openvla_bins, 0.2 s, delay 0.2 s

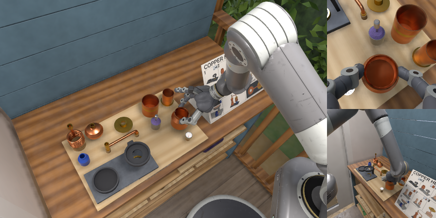R 84 15 1015, -64 43 64, 0 -83 56, 56, tips 0 -41 175, 30 109 169, 0 38 178, -30 107 170. Base. Camera 940, 7 -58 -81

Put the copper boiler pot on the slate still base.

116 126 96 129 125 124 69 128 128 128 128 126 129 128 128 128 128 127 128 128 128 128
